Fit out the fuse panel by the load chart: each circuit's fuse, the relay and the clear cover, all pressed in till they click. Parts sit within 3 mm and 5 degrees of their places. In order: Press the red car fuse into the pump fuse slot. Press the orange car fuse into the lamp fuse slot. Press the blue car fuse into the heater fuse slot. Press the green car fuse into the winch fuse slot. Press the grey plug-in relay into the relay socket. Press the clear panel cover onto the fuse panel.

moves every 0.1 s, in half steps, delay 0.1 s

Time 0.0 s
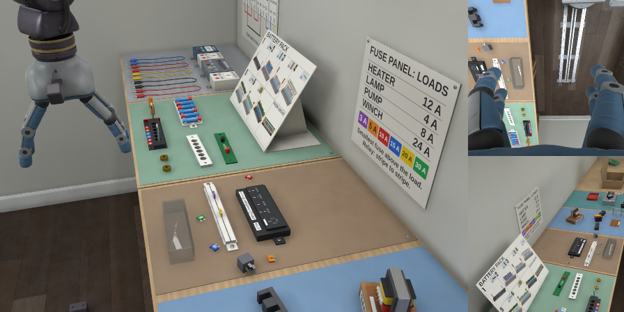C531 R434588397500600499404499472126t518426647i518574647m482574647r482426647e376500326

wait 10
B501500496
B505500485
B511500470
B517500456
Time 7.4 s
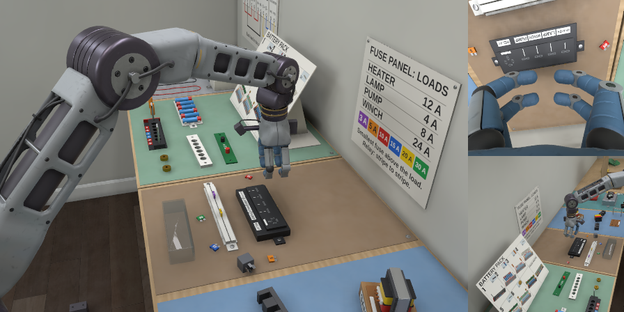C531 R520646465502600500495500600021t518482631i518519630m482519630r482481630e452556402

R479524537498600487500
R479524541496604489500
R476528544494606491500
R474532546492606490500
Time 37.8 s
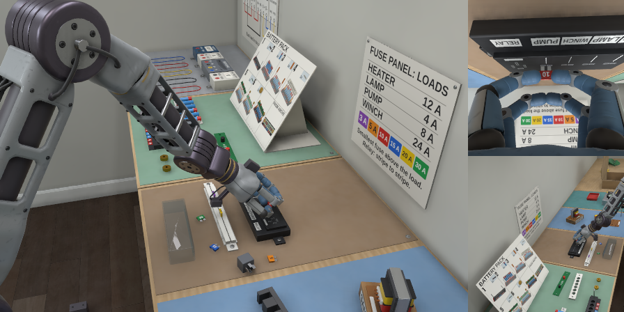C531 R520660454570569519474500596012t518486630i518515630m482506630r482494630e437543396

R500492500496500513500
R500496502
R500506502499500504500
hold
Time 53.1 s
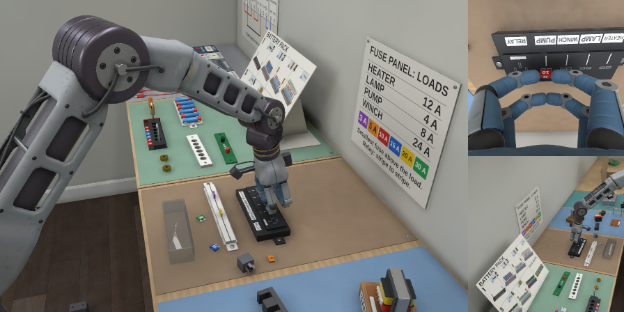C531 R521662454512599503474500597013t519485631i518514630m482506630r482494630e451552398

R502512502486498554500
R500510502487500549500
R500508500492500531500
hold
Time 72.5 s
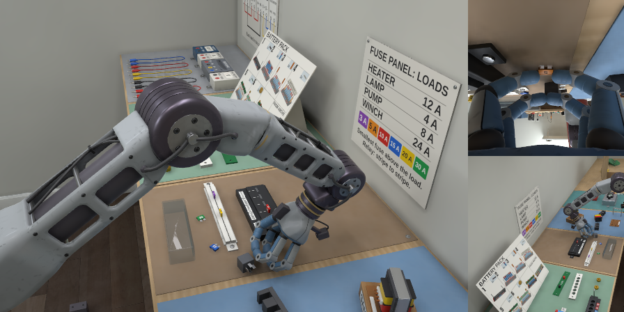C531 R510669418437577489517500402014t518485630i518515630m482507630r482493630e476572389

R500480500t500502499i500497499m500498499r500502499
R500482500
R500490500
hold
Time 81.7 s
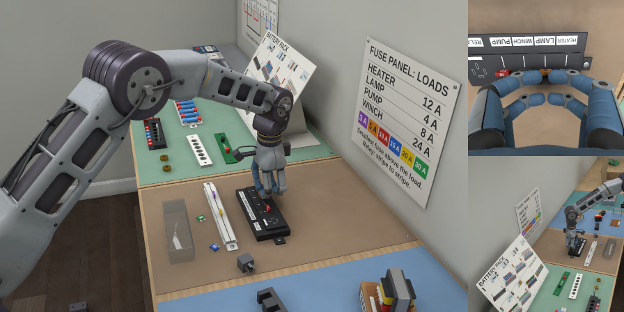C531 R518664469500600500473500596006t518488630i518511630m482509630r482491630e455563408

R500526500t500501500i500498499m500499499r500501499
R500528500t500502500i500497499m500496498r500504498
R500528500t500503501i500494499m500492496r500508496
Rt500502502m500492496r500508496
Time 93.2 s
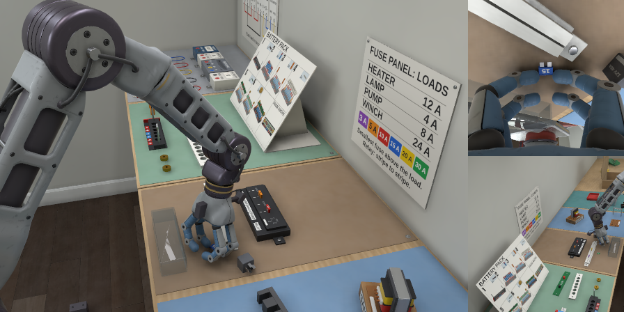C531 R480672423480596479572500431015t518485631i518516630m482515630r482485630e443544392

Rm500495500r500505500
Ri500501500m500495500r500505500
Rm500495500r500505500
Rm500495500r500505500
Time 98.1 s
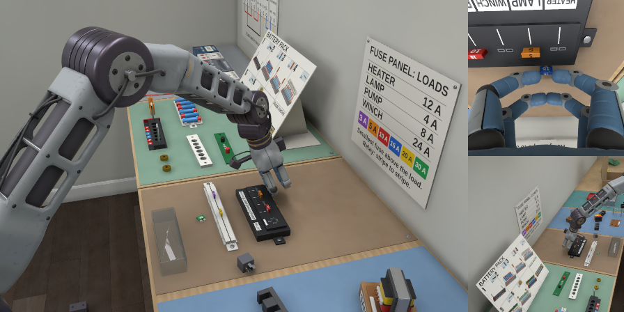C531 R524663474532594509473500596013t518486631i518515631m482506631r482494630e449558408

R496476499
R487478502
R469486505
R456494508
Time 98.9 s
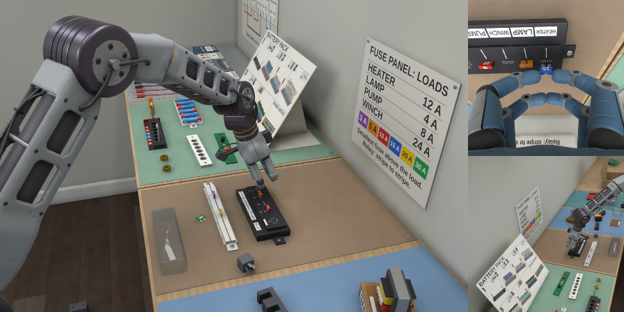C531 R516659476532594509473500596013t518486631i518515631m482506631r482494630e443553407

hold
hold
R500502498501500494500
R498504498502498490500
R498508500501498492500
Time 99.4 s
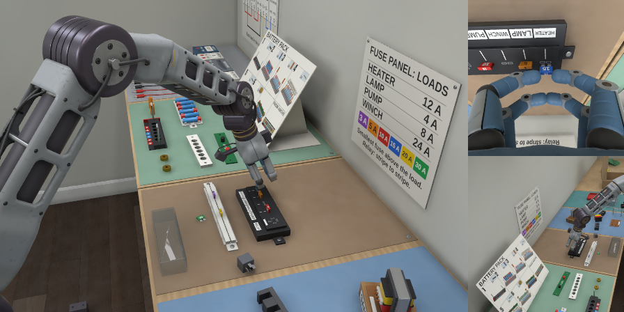C531 R516659476533594509473500596013t518486631i518515631m482506631r482494630e443553407

R500510500
R500508500
hold
hold
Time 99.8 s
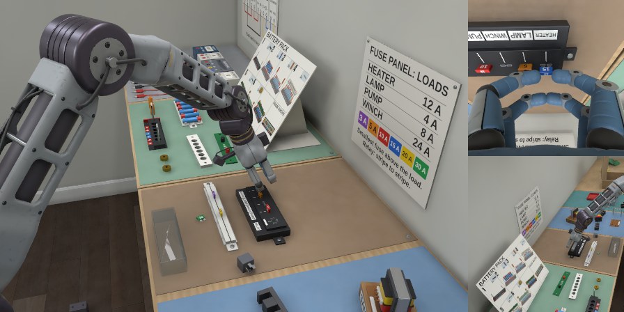C531 R516660476536593510473500596013t518486631i518515631m482506631r482494630e442552407

R502504500499500506500
R502504500498500514500
R504506499495500515500
R502506500495498515500
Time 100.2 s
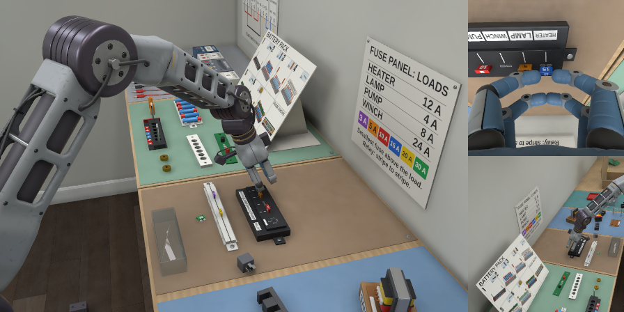C531 R516661476532594509473500596013t518486631i518515631m482506631r482494630e443553407

hold
R502502500499500504500
Rt500503498m500496498r500504498
hold
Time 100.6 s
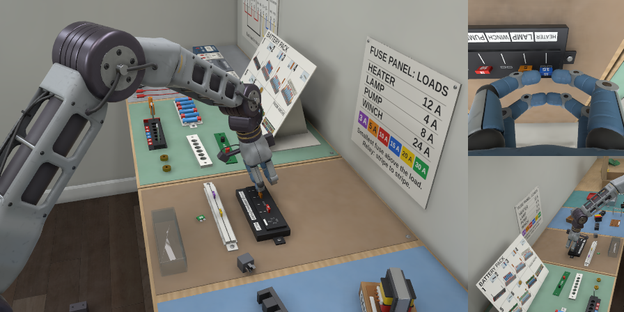C531 R516661476525597507472500596013t518486631i518515631m482506631r482494630e446556408

R500502500t500504497i500493496m500495497r500505497
R500506500m500494497
R500512500t500505497i499492496r500506497
R500516498m500494497
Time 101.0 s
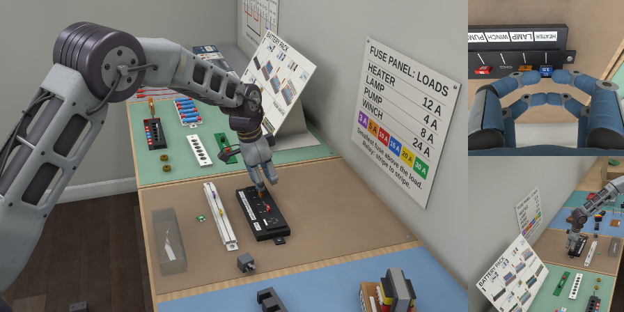C531 R516661476525597507472500596013t518486631i518515631m482506630r482494630e446556408

R500518498t500506498i499490497m500493496r500508496
R500520498t500507497i499489496m500491495r500509495
R502522500i499488495m500490494r500510494
Rt500508496i499487494m500489493r500511493
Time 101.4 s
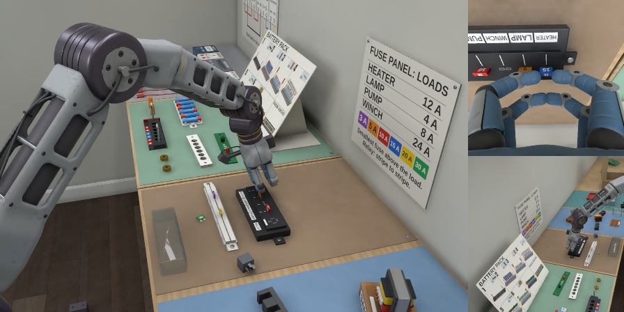C531 R516663476525597507472500596013t518486630i518516630m482506630r482494630e446556408

R500516498t500509496i499485493m500488492r500512492
hold
hold
hold
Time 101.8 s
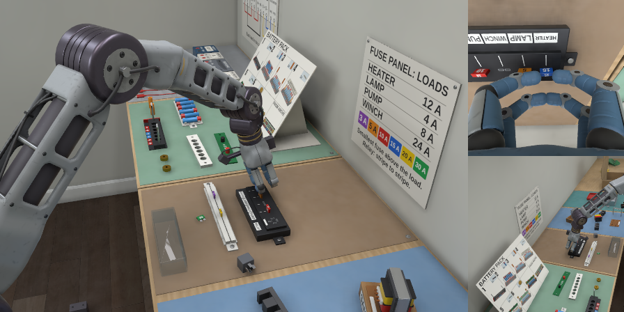C531 R516663476525597507472500596013t518487629i518516630m482506630r482494630e446557408

R500508498t500504498i500492497m500494496r500506496
R500502498t501500500i500499500m500499500r500501500
R500498500t500499500i500501500m500501500r500499500
R500496500500500500500
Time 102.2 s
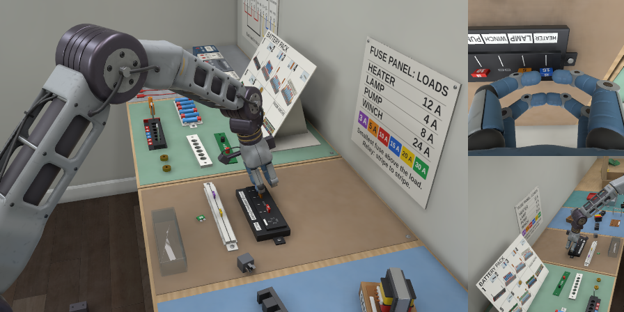C531 R516663476524597507472500596013t518487629i518516630m482506630r482494630e446556408

R502494502496500509500t500498500i500501500m500501500r500499500
R502494502495500519500t500496500i500503500m500505499r500495499
R502498502490500531500t500496501i500504500m500510500r500491500
R502498500489500537500t500503501i500498500m500502500r500498500
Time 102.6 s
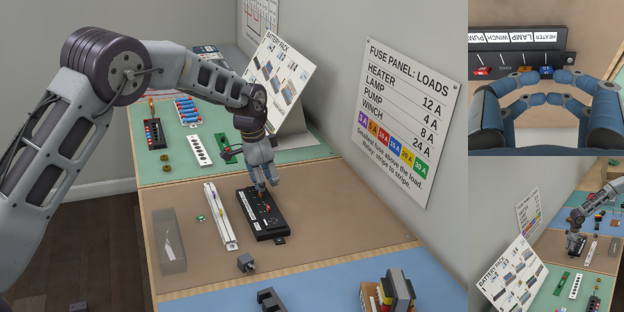C531 R516662476518598505473500596017t518484629i518517630m482508631r482492631e448558409

R502500500493500527500t500507501i500495500
R500502500i500495500
Ri500495500
R500506500i500495500
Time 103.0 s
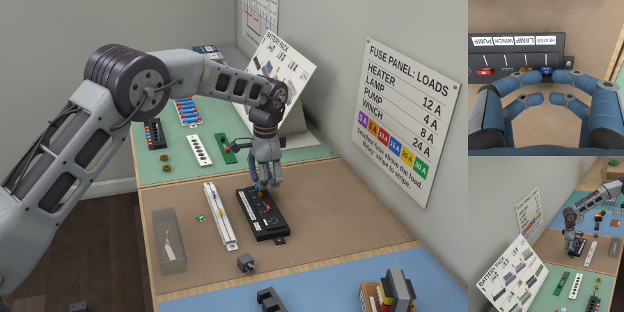C531 R516662476500600500473500596010t518489631i518515630m482511631r482489631e454565411

R500504500t500499499i500499499m500498499r500502499
R500508500t500502499i500496498m500495498r500505498
R500512500t500501500i500498500m500500501r500500501
R500520498t500502499i500497499m500498499r500502499
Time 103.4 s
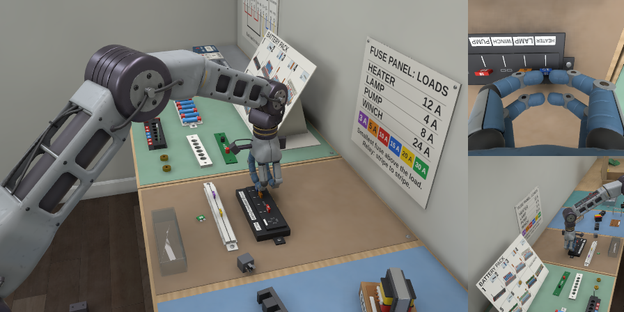C531 R516663476500600500473500596006t518489630i518512630m482509630r482491630e454566412

R500522498t500499501i500499501m500502501r500498501
R500526498t500498502i500501502
R500524498t500496505i500503505m500502501
Ri500504506
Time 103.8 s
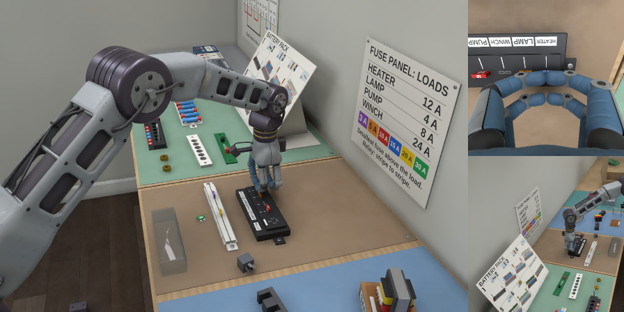C531 R516665476500600500472500596000t518493626i518507626m482509630r482491630e455567412

Rt501495507i500505507
Rt501494507i500506508
Rt501493508i500507508
Rt500493508i500508508
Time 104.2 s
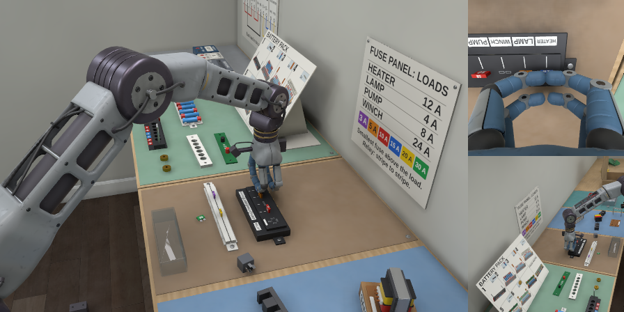C531 R516665476500600500473500596000t519493627i518507627m482510631r482491630e455567412

Rt500492508i500509509
Rt500492509i500509509
Rt500491509i500510509
Ri500511509
Rt500491508
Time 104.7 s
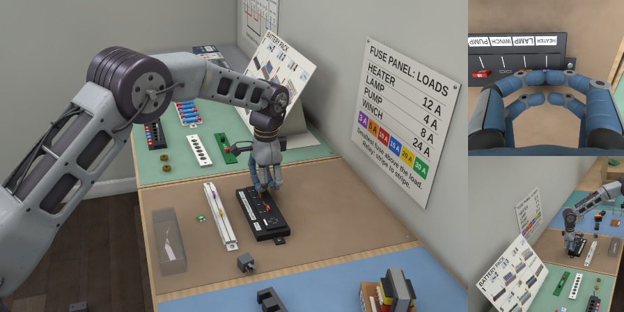C531 R516664476500600500472500596000t519492629i518507629m482510631r482491630e455567412

Rt500491508i500511508
Rt500490508i500512508
hold
Rt499490508i500512508
Ri500512508
Rt499490508
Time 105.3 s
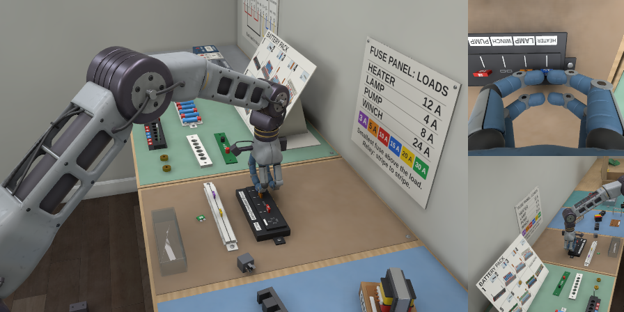C531 R516664475499600500472500596003t518490630i518510630m482510631r482491630e455567412

R498530500
Ri500511508
hold
Rt500491509
Ri500511508
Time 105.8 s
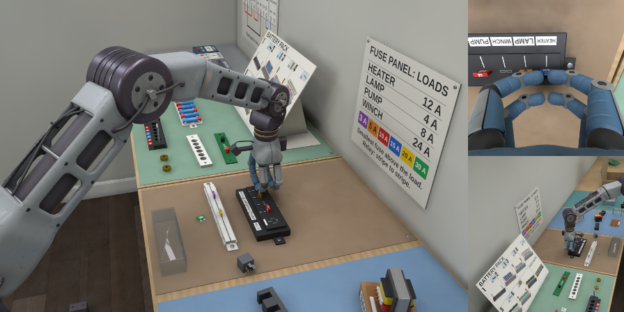C531 R516664476499600500472499596004t518490630i518510630m482510631r482491630e455567412

Rt501491509
Ri500511508
hold
Rt500491508
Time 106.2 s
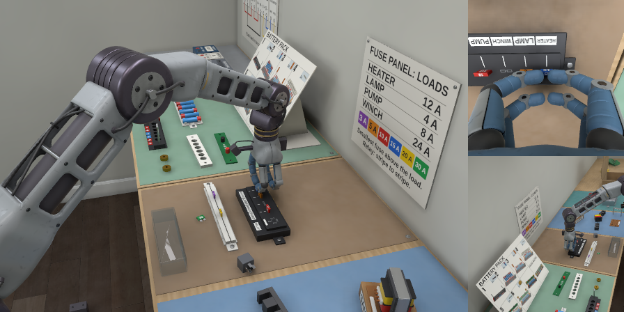C531 R516664476499600500472499596005t519490631i518511631m482510631r482491630e455567412

hold
Rt500491507
Ri500510507
hold
Rt500492507
hold
Rt500492506
hold
Rt500493506i500509507
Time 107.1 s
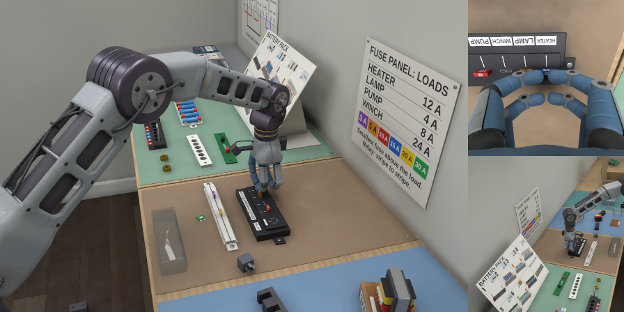C531 R516664476499600500472499596005t519489631i518511631m482510631r482491630e455567412

hold
hold
Rt500494506
Ri500509507
Rt500494505
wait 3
Rt499495505
hold
hold
Rt500496505
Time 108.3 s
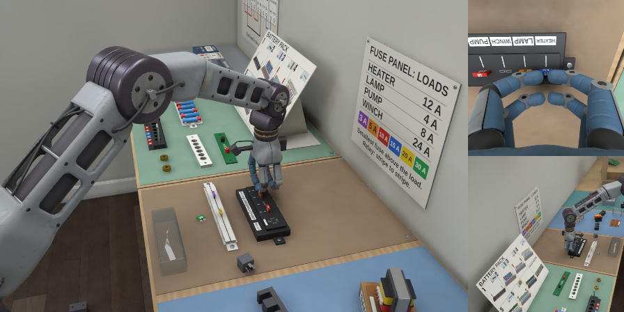C531 R516664476499600501472499596005t518489630i518510630m482510631r482491630e455567412

hold
hold
hold
hold
hold
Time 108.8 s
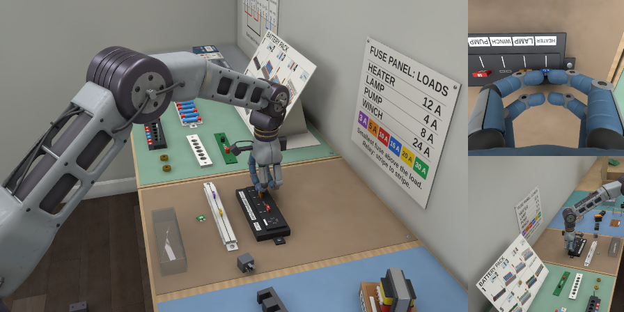C531 R516664476499600501472499596004t518490630i518510630m482510631r482491630e455567412

hold
hold
hold
Rt501496504i500508507
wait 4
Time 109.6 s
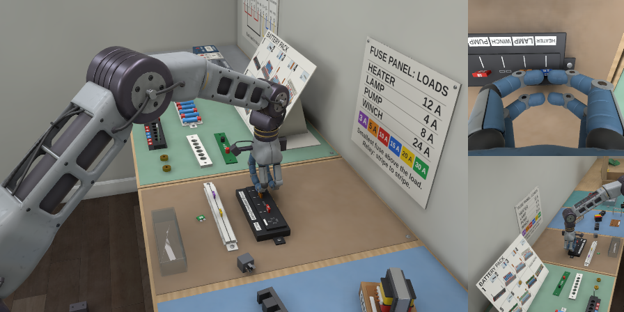C531 R516664476499600501472499596004t519490630i518510630m482510631r482491630e455567412

Rt500497505
Ri500508508
hold
Rt499496504
hold
Ri500509508
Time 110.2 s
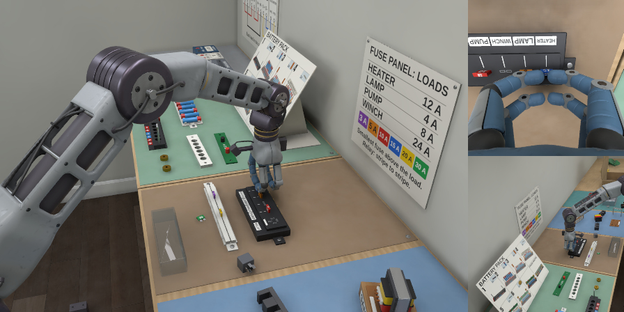C531 R516664476499600501472499596003t518490630i518510630m482510631r482491630e455567412

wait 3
Rt500496505
hold
Ri500510509
Rt501496505
hold
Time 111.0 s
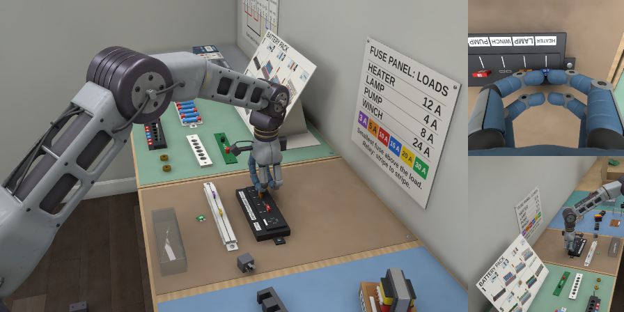C531 R516664476499600501472499596003t518490630i518510630m482510631r482491630e455567412

hold
R498526498
R498520498
R500512498
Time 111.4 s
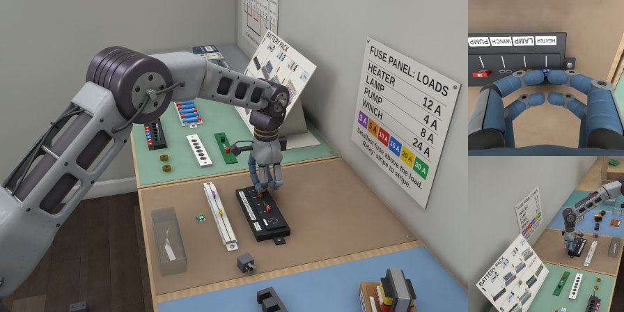C531 R516664476499600501472499596003t519490630i518510630m482510631r482491630e455567412

R498502498t500496504
R492488497498498500500
R483478491500496500500t499496502i500510506m500501500r500498500
R459476479499492504500t499497498i500511502m500505500r500495500
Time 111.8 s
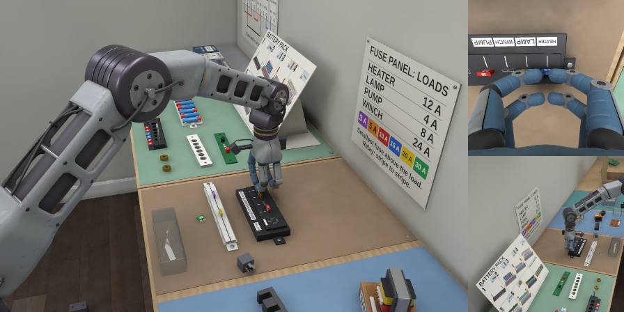C531 R515662475499600500472500596011t519487634i518514636m482510631r482491630e454566411

R436476462497486508500t500495497i500504495m500508500r500492500
R411490450494482511500t500496497i500499493m500508500r500492500
R399502441494478513500i500497493r500495500
R393514438494478513500t500499499i500497496
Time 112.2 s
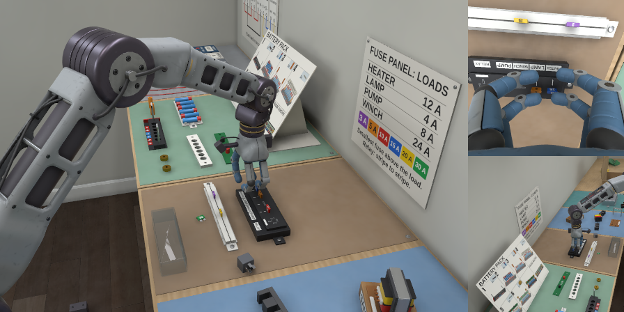C531 R503658468495600498464500593023t518483632i518521634m482516631r482484630e448556406

R395524439494478513500
R402532446494480513500
R417536453492482513500
R443530468494488509500
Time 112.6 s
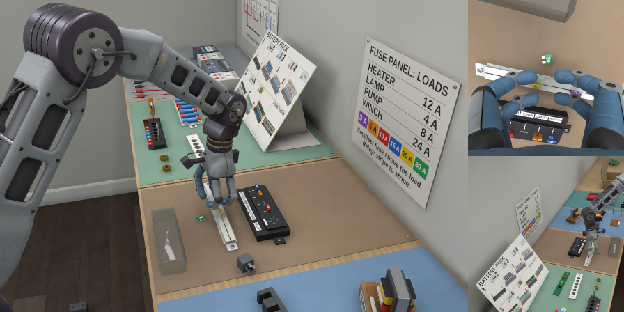C531 R481663456487599492450500586021t518482631i518519630m482519631r482482630e439547401

R467522482497492506500
R485510491
R496504497
hold
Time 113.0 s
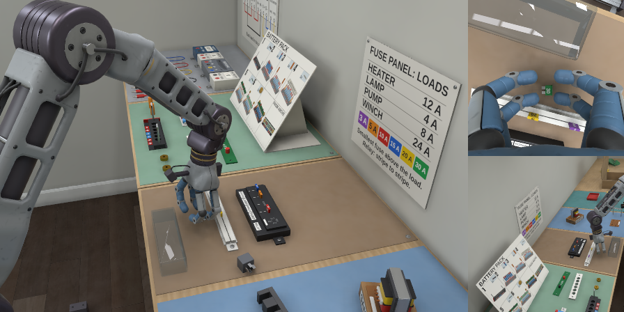C531 R472667451483598489444500583021t518482631i518519630m482519631r482482630e437546401

hold
R500510500
R500520502
R500524502
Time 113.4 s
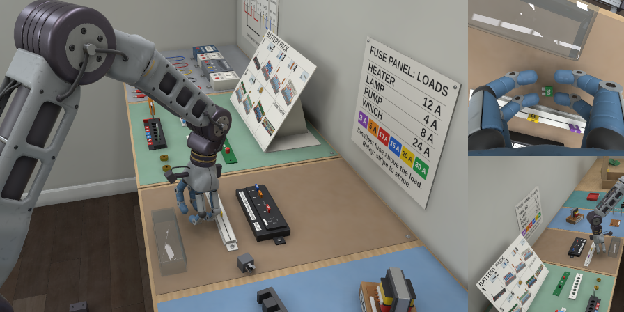C531 R472669451483598489444500583021t518482631i518519630m482519631r482482630e437546401

R502522502500502500500t500502500i500499500m500498500r500502500
R502516502t500505500i500495500m500495500r500505500
R500510500t500505500m500495500
Rt500504500i500495500m500495500r500505500
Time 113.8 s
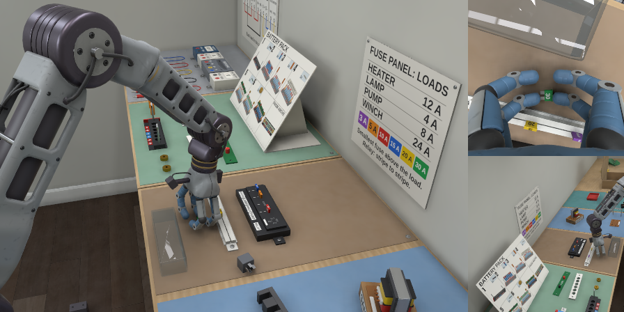C531 R472672451483598489445500583016t518485631i518516630m482516630r482484630e439548403

Rt500503500i500495500m500500501r500500501
Rt500503500i500495500r500499500
Rt500503500i500495500m500501500
Rt500503500i500495500
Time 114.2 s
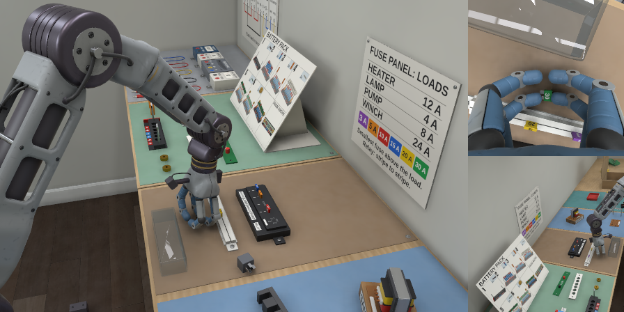C531 R472672451483598489445500583006t518489631i518511630m482515630r482485630e438548403

Rt500504500i500495500
Rt500504500i500495500
R500502500t500504500i500497500
Rt500501500i500499500
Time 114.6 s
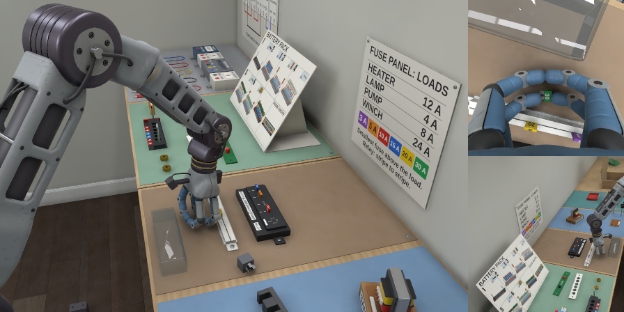C531 R472673451483598489445500583000t518493631i518506631m482515630r482485630e439548403

Rt500500498i500497497m500497499r500503499
Rt500500498
Rt500502498i500496497
Rt500502499
R498502502i500497499
R495502507500502500500
R489502516500504500500
R483500525500506500500
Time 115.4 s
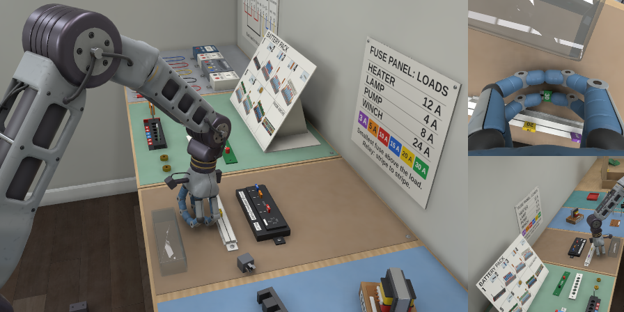C531 R472673452483598489446500584000t518492630i518505630m482514630r482485630e438548403

R478500535500510500500
R475500538500516502500
R475500540500522502500
R475500540500528500500
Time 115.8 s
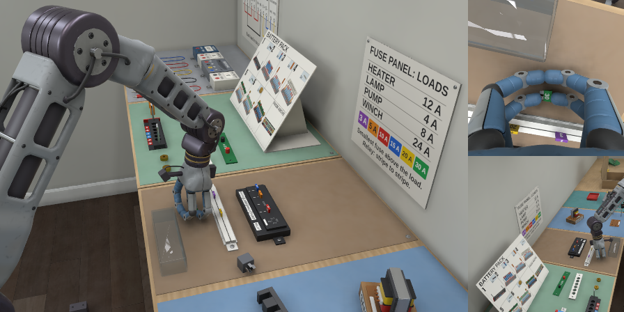C531 R467673459482598490453500588000t518492630i518505630m482514630r482485630e437549406

R475500540500534500500
R480500533502530500500
R486500524502522500500t500501499
R492500511500512500500t500498500i500501500m500499500r500502500
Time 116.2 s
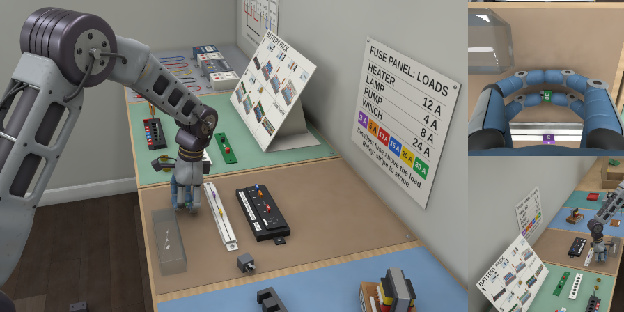C531 R463673466481598494473500596000t518492630i518505630m482514630r482485630e435550409

Rt500493500i500509500m500502500r500499500
R500500500t500489501i500513501m500504501r500497501
Rt500492501r500496501
Rt500495500i500507500r500496500
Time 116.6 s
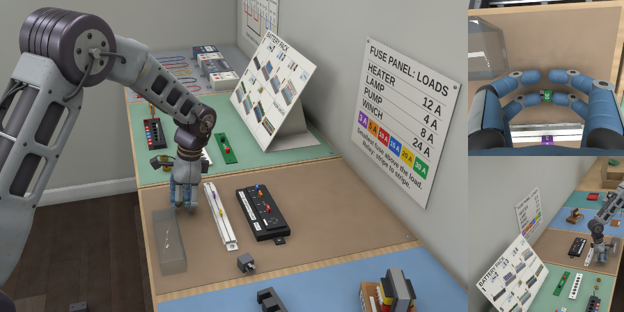C531 R462672467480598495476500597013t518484631i518514631m482517630r482484630e434550409

Rr500496501
hold
Ri500501500
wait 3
R502494502500496500500
R501486504503486496500
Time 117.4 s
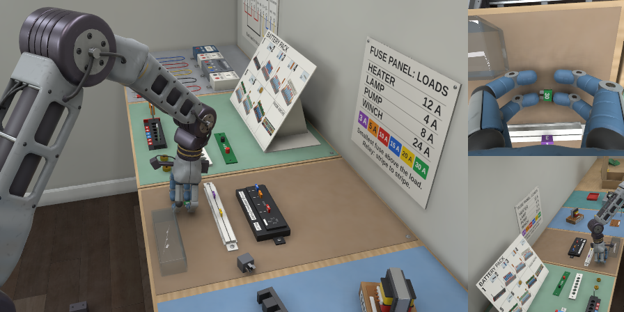C531 R462672467480598495476500597021t518481630i518518630m482518630r482481630e434550409

R503478509506464489500
R504472513507442483500r500501499
R505470517512422478500
R507472519518410477500
